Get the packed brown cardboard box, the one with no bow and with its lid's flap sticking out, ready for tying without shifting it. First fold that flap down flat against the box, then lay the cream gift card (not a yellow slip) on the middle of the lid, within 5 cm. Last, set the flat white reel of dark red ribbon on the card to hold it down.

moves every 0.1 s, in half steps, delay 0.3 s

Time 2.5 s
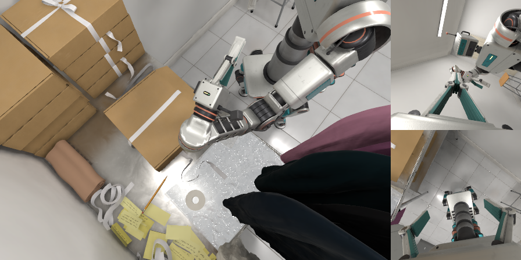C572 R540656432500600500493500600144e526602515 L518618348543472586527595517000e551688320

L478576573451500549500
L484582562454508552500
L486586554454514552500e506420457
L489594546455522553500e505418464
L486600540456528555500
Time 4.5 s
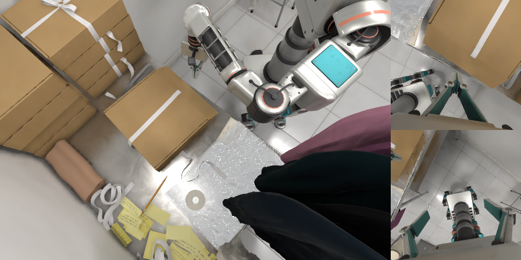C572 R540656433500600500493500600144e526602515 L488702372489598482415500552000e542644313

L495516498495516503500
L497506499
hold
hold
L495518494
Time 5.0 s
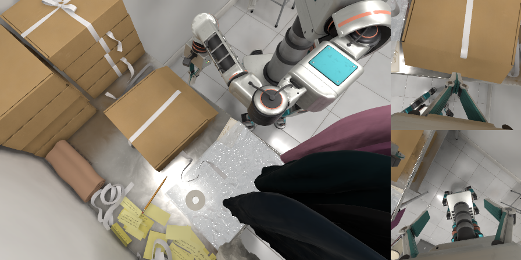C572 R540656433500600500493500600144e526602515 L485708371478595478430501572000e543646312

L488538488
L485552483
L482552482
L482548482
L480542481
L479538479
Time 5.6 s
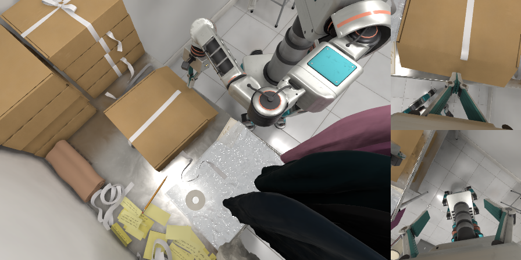C572 R540656432500600500493500600144e526602515 L483716368478595478430501572000e543650312

L479532479
L481528480
L482524482
L486522485
L488520488
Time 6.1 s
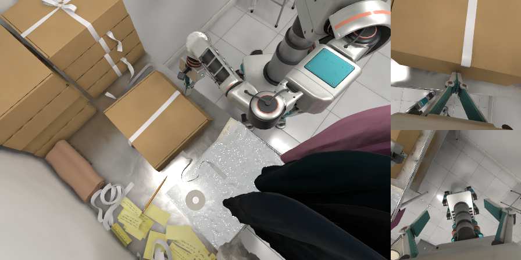C572 R540656432500600500493500600144e526602515 L479723365478595478430501572000e544654312

L492514493
hold
hold
hold
L521488512498486501500e495484503
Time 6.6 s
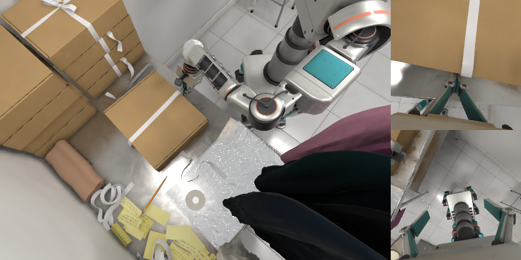C572 R540656433500600500493500600144e526602515 L476728362478595478430501572000e544656312

L547476519496470502500e490468507
L568474502492448502500e489452510
L578482473486432503500e492444506
L583492441482420500500e498450501
L585500424481416498500
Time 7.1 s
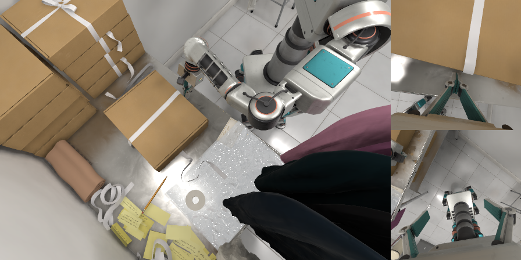C572 R540656432500600500493500600144e526602515 L481725364480595475423501564000e543652312

L585502415481414498500e513476482
L588504412481416498500e518480478
L590500411481416498500
L591498413481416498500e530486465
L587498414481416498500e533488463
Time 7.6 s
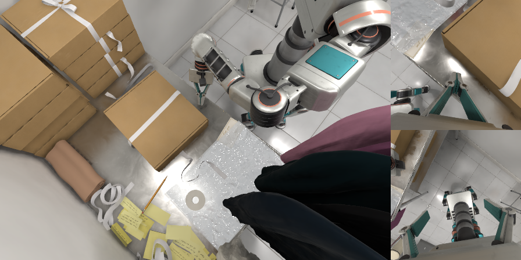C572 R540656433500600500493500600144e526602515 L499724350500590457401504509000e545644310

L583498419481420498500
L567498433485434496500
L549498451489450496500
L527500473493472499500
hold
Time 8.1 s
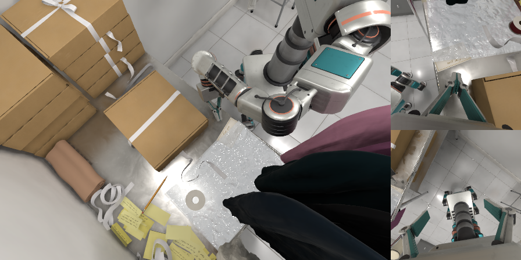C572 R540656433500600500493500600144e526602515 L518724332529584454414502449000e553642301

L504500498
hold
hold
L502514499
L502526499
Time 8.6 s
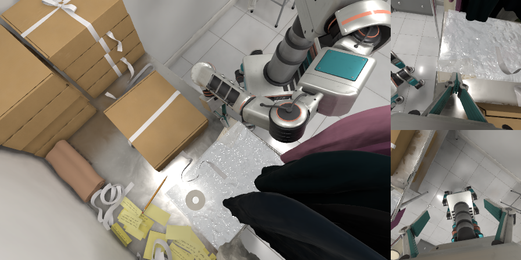C572 R540656433500600500493500600144e526602515 L523724327537582456424500435000e555643299

L502534499
L500532500
L495522513
L489512528
L486506538
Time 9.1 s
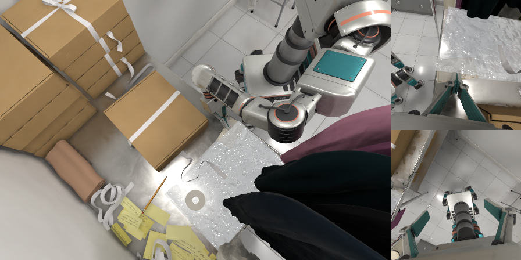C572 R540656432500600500493500600144e526602515 L523729327537582456424500435000e555646300

L486506540
L492506529
L496504515502500499500
hold
hold
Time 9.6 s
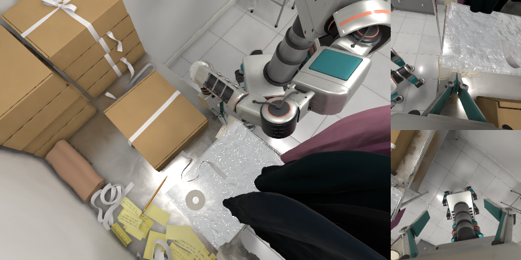C572 R540656432500600500493500600144e526602515 L520730333537582456424500435000e550647304

hold
L505490493
L512478483
L517480471
L522494467
L517514476
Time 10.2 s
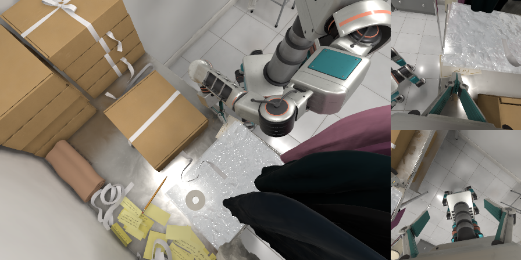C572 R540656433500600500493500600144e526602515 L521729333538582456424501435000e551646303

L509522487
L503518496
L501510502
L496506515
L491506531
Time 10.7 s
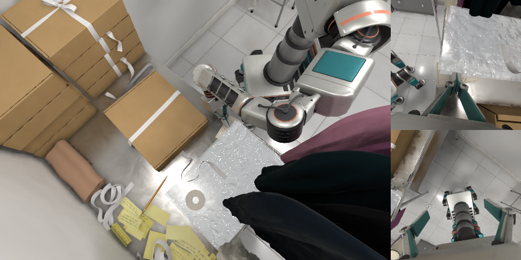C572 R540656432500600500493500600144e526602515 L524729328538582457424501435000e554646300

L486506545500500500500
L484506548
L485506550
L484506548e476518528
L485506546
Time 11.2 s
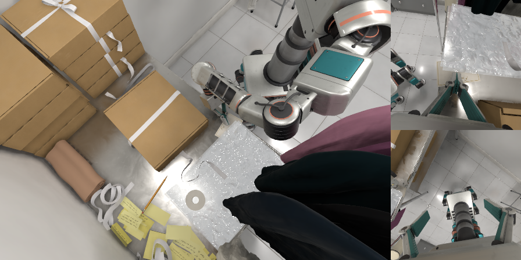C572 R540656433500600500493500600144e526602515 L522730333538581456424500435000e550647304

L486506540
L491506527
hold
hold
hold
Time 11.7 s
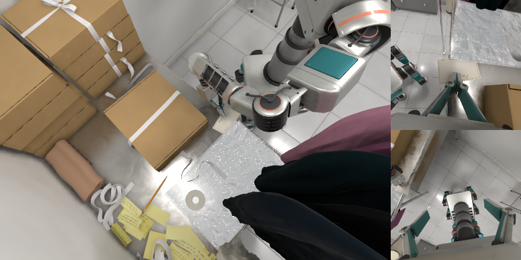C572 R540656433500600500493500600144e526602515 L519730343538581456424500435000e545649311

hold
L482504522
L466504544
L451506560
L452506557
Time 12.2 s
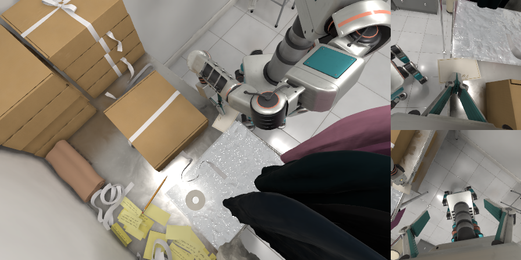C572 R541656432500600500493500600144e526602515 L518729346538582456424500435000e544649311

L466506539
hold
hold
hold
hold
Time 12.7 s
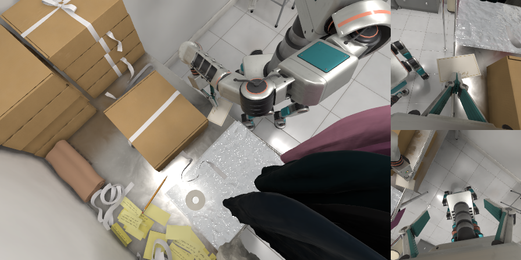C572 R540656433500600500493500600144e526602515 L511730355538581456424501435000e537649322

L501488497
L504472498503506501540
L508468498505524502540
L514476502510546502540
L522490505513566500540
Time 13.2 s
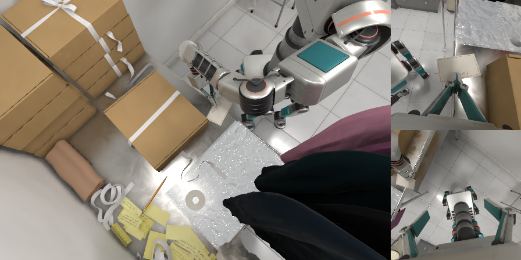C572 R540656433500600500493500600144e526602515 L511728355537582456423501436000e537648321

L526496507516576501540e523484464
L529500508516578501540e527488460
L529500510516578501540e531490455
L529500510516580501531
L529502513516580501500
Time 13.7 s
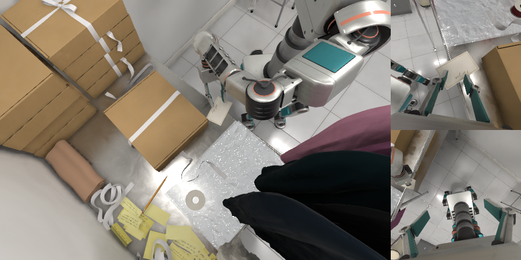C572 R540656433500600500493500600144e526602515 L516725356511587453401504484084e541643315

L525506510514574502500
L521508510513564500500
L519514506509544500500
L513520505506526499500
L508526503
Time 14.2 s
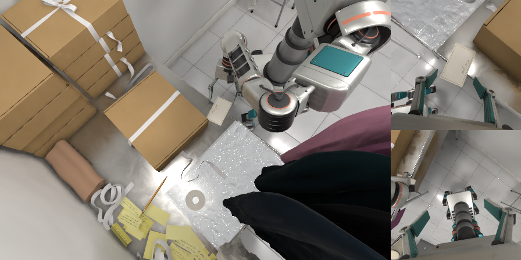C572 R540656433500600500493500600144e526602515 L521726358486592463408501539102e550641305

L501530502502504499471
L500522500
hold
hold
hold
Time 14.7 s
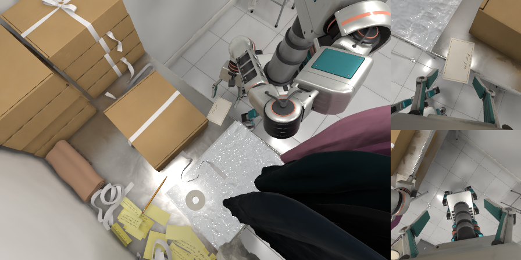C572 R540656432500600500493500600144e526602515 L523731358483593466411501546079e552643302

hold
L498478501
L496454504
L487424511
L482408518
L472394525
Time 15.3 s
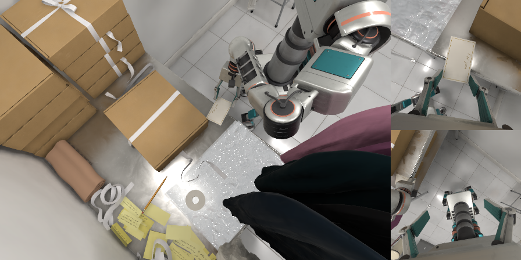C572 R540656432500600500493500600144e526602515 L522728359483593467411500546076e552641302

L465390524
L443400515500504500500e495446518
L422420501500508500500e499460512
L403452481502514499500
L393482464501516497500
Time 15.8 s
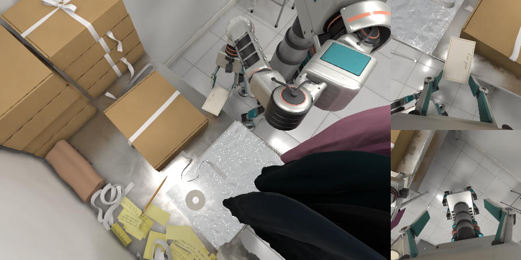C572 R540656433500600500493500600144e526602515 L514704363483593467412500547076e551628305

L384500455502518499500
L381508454502518499500
L381510454503518501500
L380510452503520501500
L379510450503520501500
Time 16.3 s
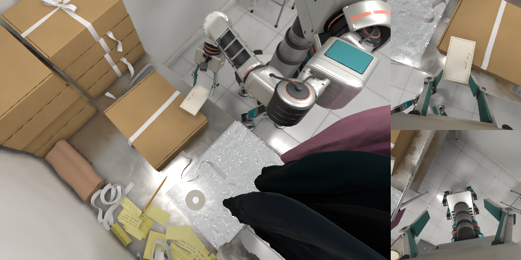C572 R540656433500600500493500600144e526602515 L492700356481594470418502557076e551627306

L381510449503520501500
L391512456503518501500
L405514462501516502500
L429518475501512502500
L454524485
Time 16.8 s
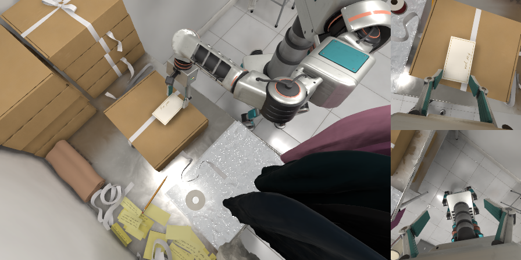C572 R540656433500600500493500600144e526602515 L466702346479595475426501568076e546630310

L476528492
L489530496
L496522500
hold
hold
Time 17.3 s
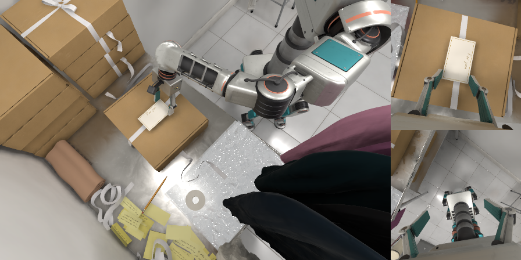C572 R540656432500600500493500600144e526602515 L456708342478595477430501571076e543634314

hold
hold
L500500500500500500516
hold
hold
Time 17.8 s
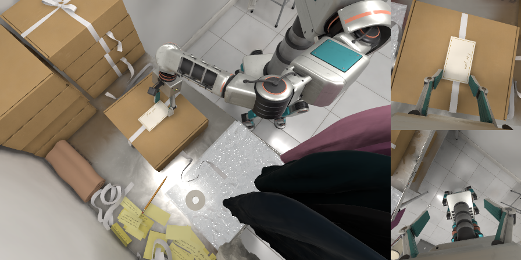C572 R540656433500600500493500600144e526602515 L456709342477595477430500571076e543635314

hold
L502496499
L501478497
L504456489498498501500
L511450463496486502500e513478487
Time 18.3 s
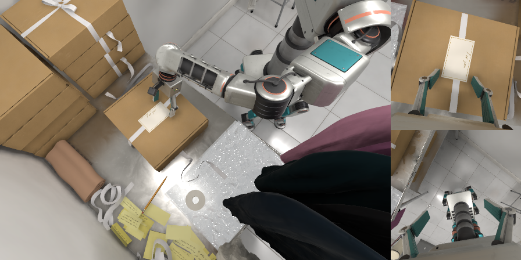C572 R540656433500600500493500600144e526602515 L456709342477595477430500571092e543635314

L522458431494470501516
L532478402492458502500
L537488386491452500500
L543498380489448501500
L545498379489448501500
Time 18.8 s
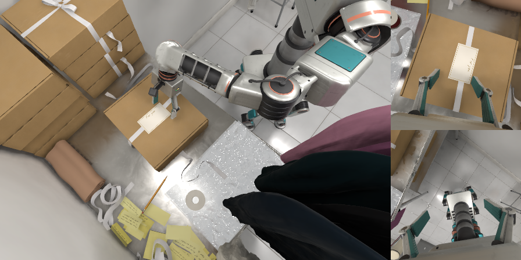C572 R540656433500600500493500600144e526602515 L459700332480594471420502561099e546630310

L544502378489448501500
L542502377489448501500
L540502378489448501500
L538498379489448501500
L541496379487448502500
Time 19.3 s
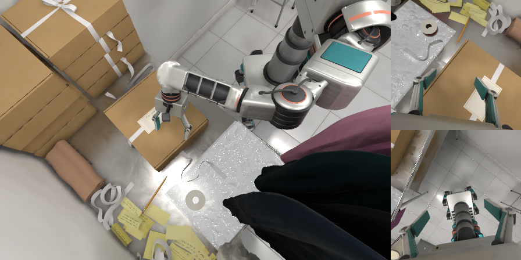C572 R540656432500600500493500600144e526602515 L469700305493591459403504525108e552629304

L543498379487448502500
L543500380487448502500
L543504380489450501500
L543514383489452501500
L541530388490458503500
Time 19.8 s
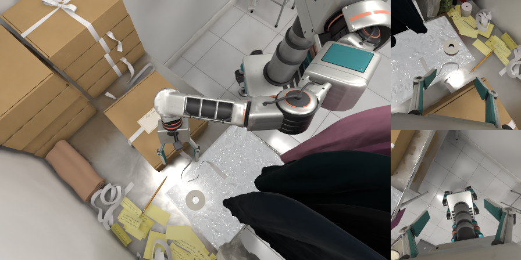C572 R540656433500600500493500600144e526602515 L478700279510587452401503485108e554630301

L534552398492472502500
L528568412
L523568433
L517558454
L510536475
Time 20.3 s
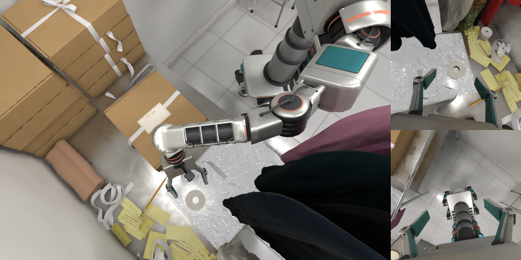C572 R540656432500600500493500600144e526602515 L486708255523585452409501458108e553638301

hold
L499504498
L500500500500500500500
L500500500
hold
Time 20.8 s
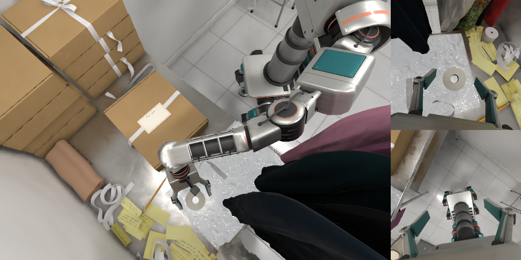C572 R540656433500600500493500600144e526602515 L488715249522585452409500458108e554642300

L498504501
L498516501
L498532501
L499544498
L499548498
L502546499
L500542500
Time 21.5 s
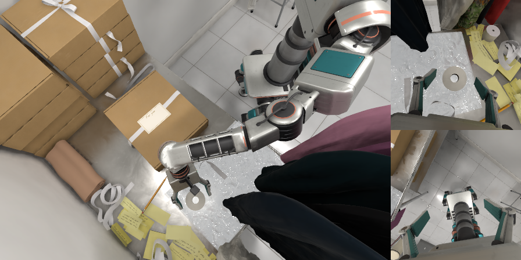C572 R540656433500600500493500600144e526602515 L488720249523585452409501458108e553645301

L500528500
hold
hold
L500500500500500500465
hold
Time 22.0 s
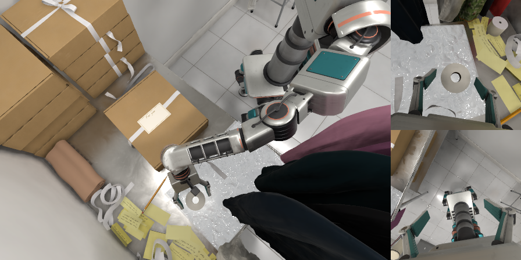C572 R540656432500600500493500600144e526602515 L488728249523584452409501458108e552650302

hold
hold
hold
hold
hold
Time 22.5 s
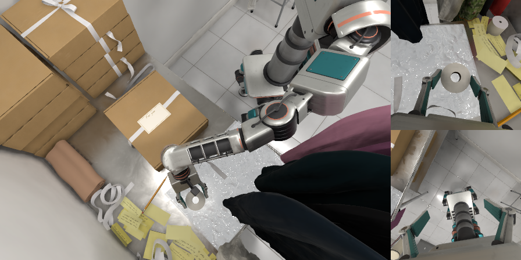C572 R540656433500600500493500600144e526602515 L488728249523585452409501458079e552650303

L500500500500500500493
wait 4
L499476503
L496448506
L491418518e509458491
L485402532
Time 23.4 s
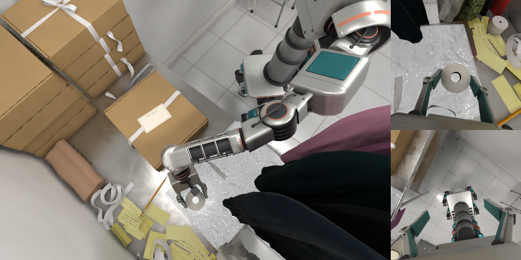C572 R540656432500600500493500600144e526602515 L488726249523584452409501458079e552649302

L477396549
L468398562500502500500
L462416581500510500500
L454440596499520498500
L447470609499528498500
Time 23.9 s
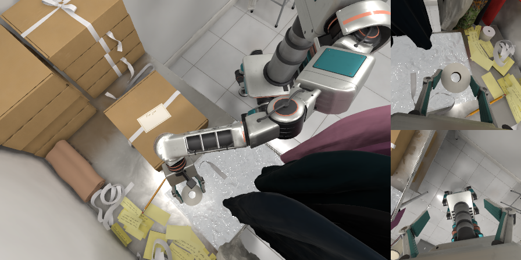C572 R540656432500600500493500600144e526602515 L483705258521585451409500460079e552638302

L442490613501532497500
L439502620502534499500
L437504620502534499500
L438504622501534502500
L440506621501534502500
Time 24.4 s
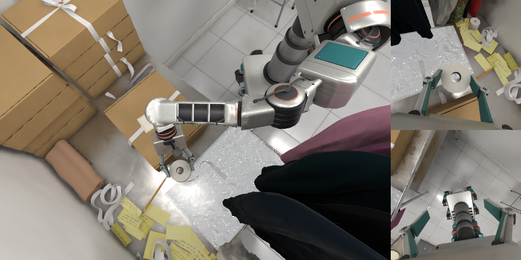C572 R540656432500600500493500600144e526602515 L471699282511584448402501481079e548632308

L440506619501534502500
L440504617500534500500
L439504620500534500500e465510555
L440506621500534500500
L446508612500532500500
